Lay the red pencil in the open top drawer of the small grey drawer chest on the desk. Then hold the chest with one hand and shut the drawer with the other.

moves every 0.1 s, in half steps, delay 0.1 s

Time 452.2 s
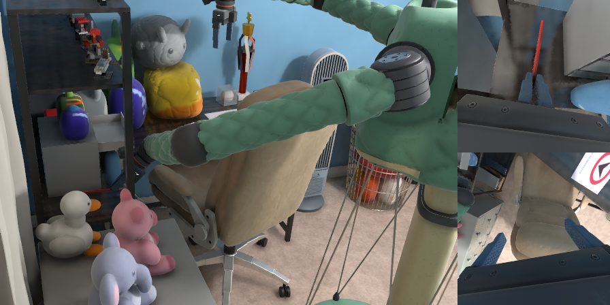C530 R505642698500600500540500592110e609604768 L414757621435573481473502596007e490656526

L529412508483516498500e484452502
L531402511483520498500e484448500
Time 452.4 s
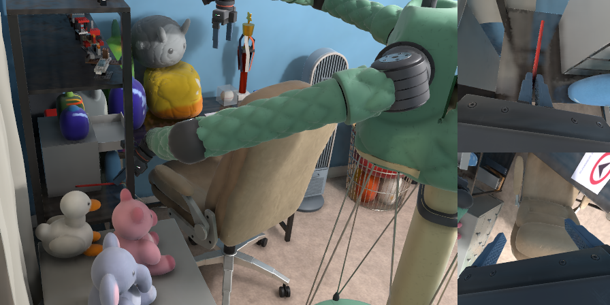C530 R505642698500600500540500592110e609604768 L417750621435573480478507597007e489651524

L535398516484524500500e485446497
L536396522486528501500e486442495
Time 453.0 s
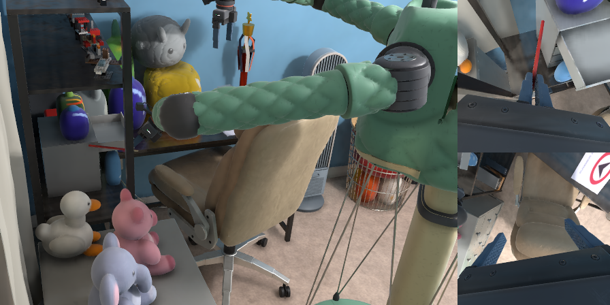C530 R505642698500600500540500592110e609604768 L428718630429570491509521597007e484631518

L496460550494538501500e494476520
L479486557495538503500
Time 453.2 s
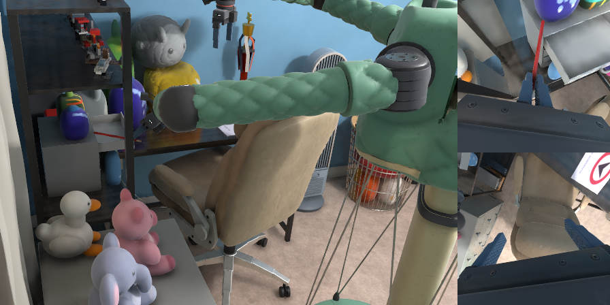C530 R505642698500600500540500592110e609604768 L429711634428569499521524595007e484626517

L463510562495536503500
L450524565495536503500e497512558
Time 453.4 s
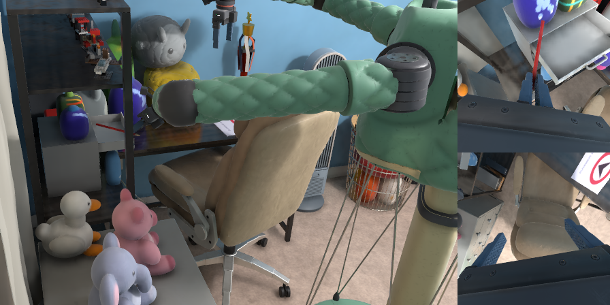C530 R505642698500600500540500592110e609604768 L427709641428569507534527590007e483624519

L446530566495538503500e498512562
L447530564495538503500e501520564
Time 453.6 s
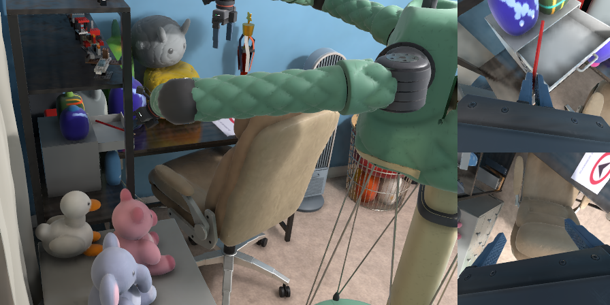C530 R505642698500600500540500592110e609604768 L421713648429568515546529584007e483625524

L451532561495536503500e502524569
L454534558497532503500e504526575
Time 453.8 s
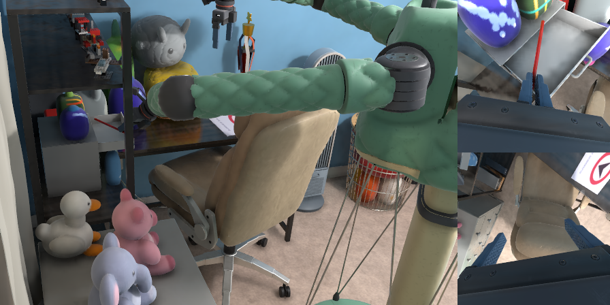C530 R505642698500600500540500592110e609604768 L415716655431568523557532576007e483625530

L462536546498526500500
L474536531498520500500
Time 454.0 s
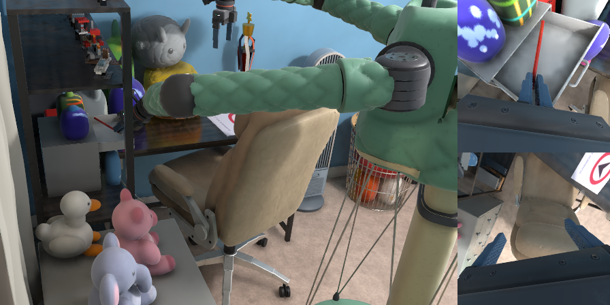C530 R505642698500600500540500592110e609604768 L410720662433568531566534567007e483627536

L488532517499512502500
L495526505
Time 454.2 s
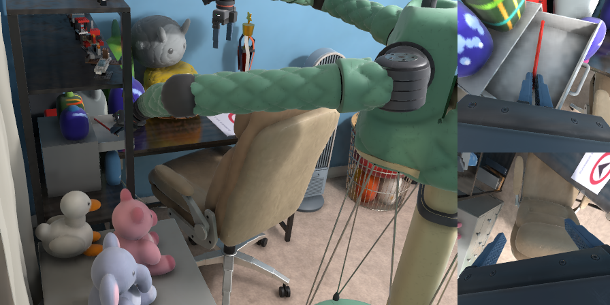C530 R505642698500600500540500592110e609604768 L406725666436568535571535562007e483629540

L500516500500502500500
L501508498
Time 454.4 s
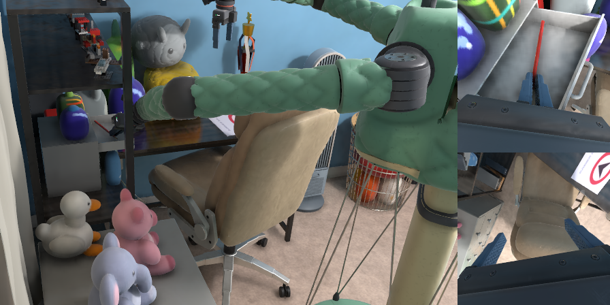C530 R505642698500600500540500592110e609604768 L406727667436568536572535560007e484631542

hold
hold
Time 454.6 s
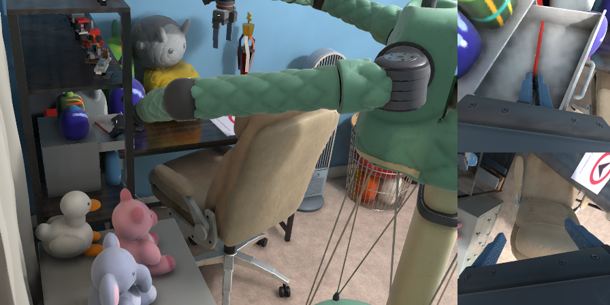C530 R505642698500600500540500592110e609604768 L405729668436568536572535560007e484632542

hold
hold
hold
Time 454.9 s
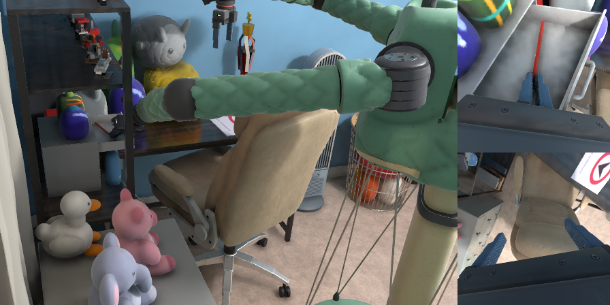C530 R505642698500600500540500592110e609604768 L405729668436568536572535560007e484632542

L503498495
hold
L503498495
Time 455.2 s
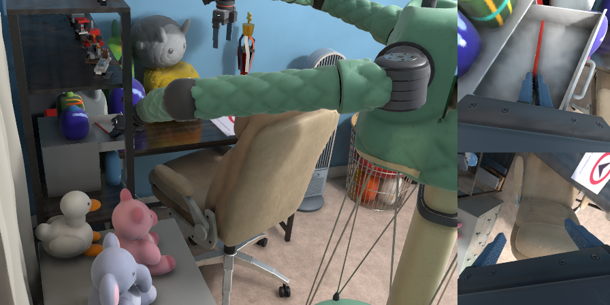C530 R505642698500600500540500592110e609604768 L406729667436568536572535560007e484632542

hold
hold
R495502495501498504460 L501498498500500500510
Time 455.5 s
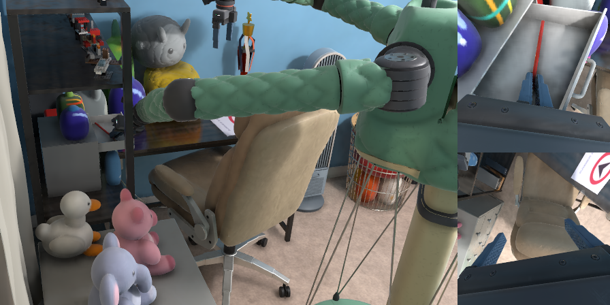C530 R505642698500600500540500592110e609604768 L406729667436568536572535560007e484632542

R484508492500494508460 L501498498500500500507
R471518489501490514460
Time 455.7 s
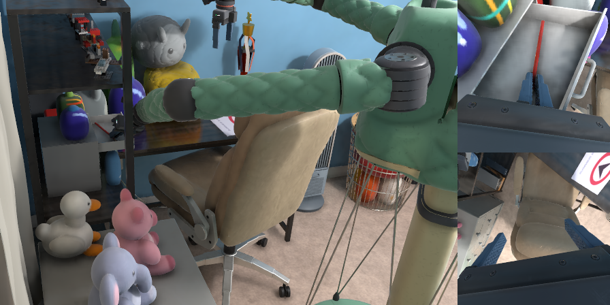C530 R505642698499600500539500592110e609604768 L406729667436568536572535560012e484632542

R457526485503486522500 L501498496
R446532482503482528460 L505490495
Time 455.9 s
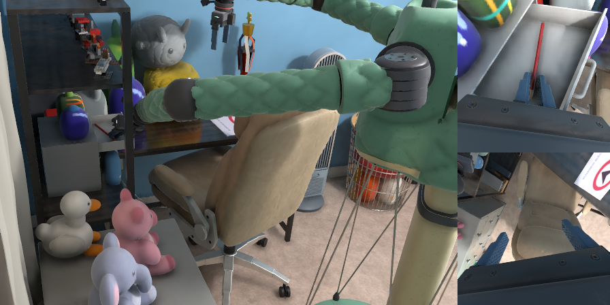C530 R502644697494600500536502593090e608606767 L406729667436568536572535560014e484632542

R440536479503480530460 L510480491
R437538478504480532460 L520464487e498484499
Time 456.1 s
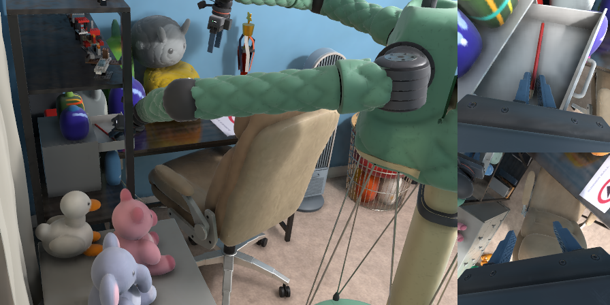C530 R495648695484599500529504595070e607608767 L406729667437568536572535560014e484632542

R437538476502480533460 L527452483e496476491
R439536477502480533460 L530442480e496472482
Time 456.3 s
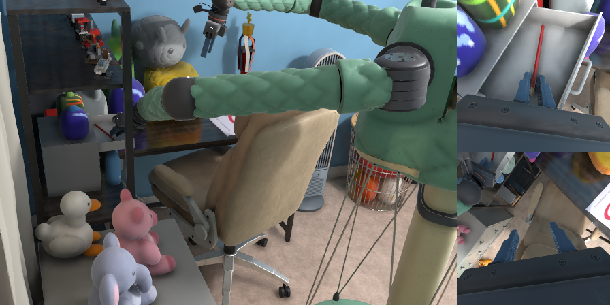C530 R488653693473596500521506598047e606612766 L408725666436568536572535560014e483629539

R437538478504480534470 L534436478e496470476
R438538480504480532500 L529440475502496500500e497476480
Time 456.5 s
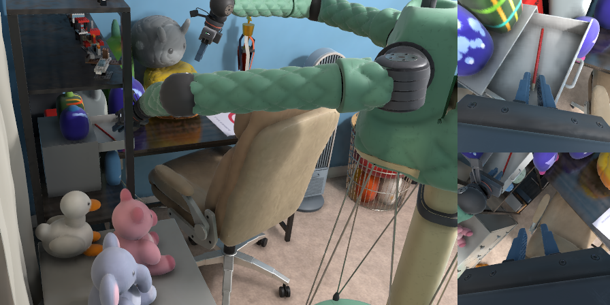C530 R481657691462593498513508599016e605616766 L411719664436568536572535560014e483625535

R436544480503480530500 L520450473504492501486e499486480
R439554486503482528500 L505470468509488502500e500506484
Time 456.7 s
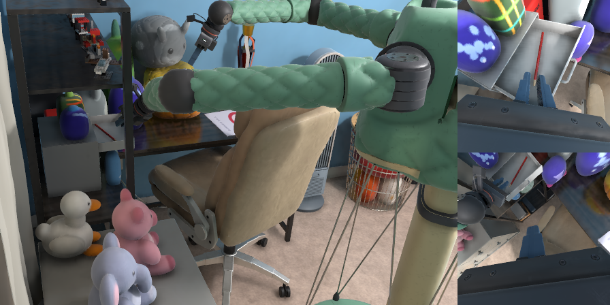C530 R474662689452588496505507600000e604620765 L414713662436568536571535561014e482621531

R440566492502484526500e481556482 L489486463511482504500
R442574497501488520500e478556478 L478500458514474505500
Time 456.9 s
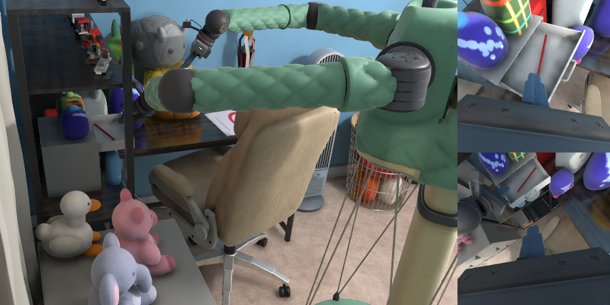C530 R468668688444582493497506600000e603625763 L415709659434566535568534565000e482620527

R445584501500490518500e476558475 L471508457518470506500
R445588503500490518500e475560473 L472512461520468506500
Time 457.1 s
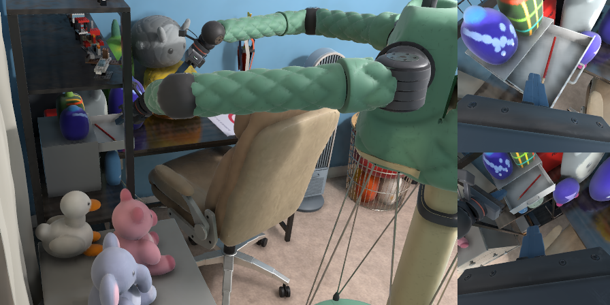C530 R461676687438578490491506599000e601630762 L412709654429563532561531573000e483623524

R446586505502490516500 L476504467520468506500
R448590504502490516500 L481502474518468506500
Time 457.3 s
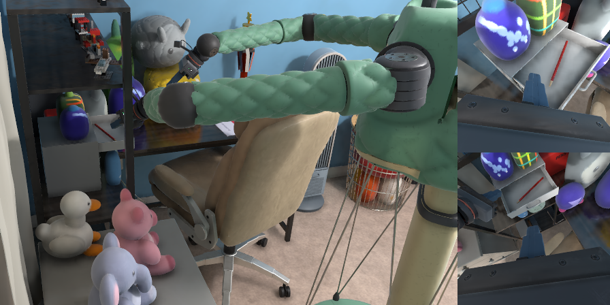C530 R454686688434574488487505599000e600636760 L409711650425560528551526582000e483628522

R448592504502492516500 L484500477518468506500
R448590506502492516500e464556459 L486496483518468506500
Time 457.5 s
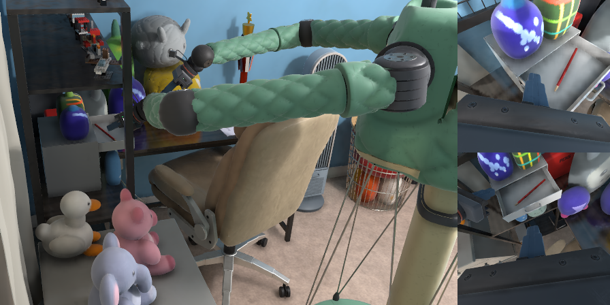C530 R448696688430570485483503598000e598643757 L406712647420556522540521589000e484632521

R445586503501492514500e458548454 L487496480518468506500
R444576499501492512500e451544448 L488498482518468508500
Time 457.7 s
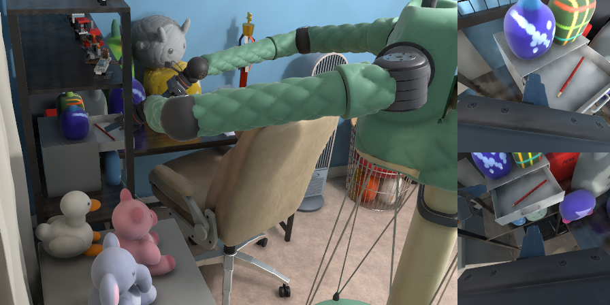C530 R442707689427566483479502598000e595648753 L405711645417553516528516595000e485636522

R443568493500494510500e445538443 L485498481518468508500
R448550488e446528445 L482504484515474505500
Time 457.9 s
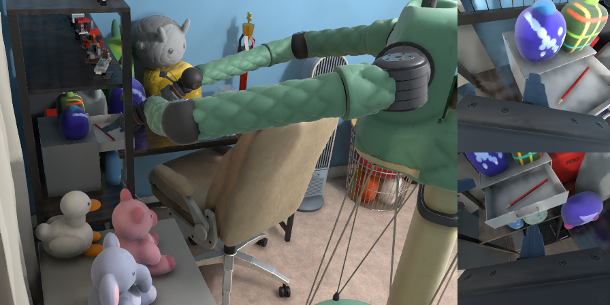C530 R436716689425563481476501597000e591653749 L403711643414550509516509598000e485639523

R455536482501500504500e444520446 L476508487511478504500
R468520485 L475512491507486503500
